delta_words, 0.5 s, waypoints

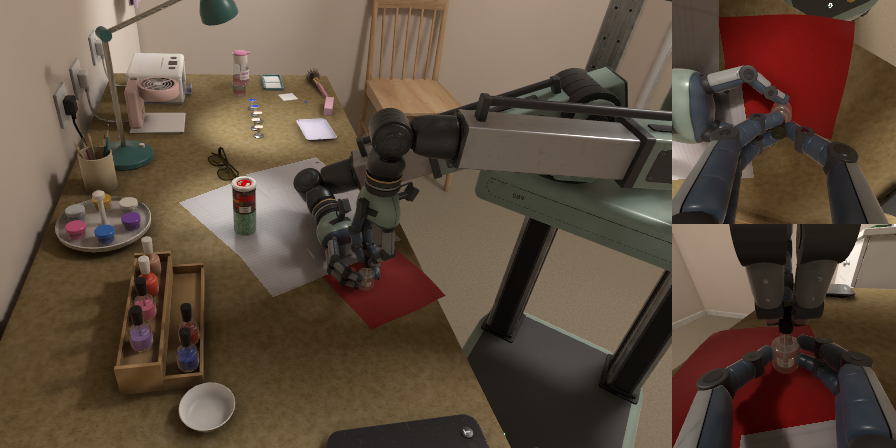R 108 633 721, 46 23 -86, -88 -3 -48, 23, tips 0 -19 145, 12 22 147, -12 21 146. L 111 581 711, 0 100 0, 54 0 -84, 1, tips 0 8 145, 12 -9 146, -12 -12 146. Camera 656, 5 58 81, 100 -8 0

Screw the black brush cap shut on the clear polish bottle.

R down 1 tipaway 0 close 15t500526488i500478492m500481493 L left 4 down 1 cw 68 close 1t500471481i500522488m500525487
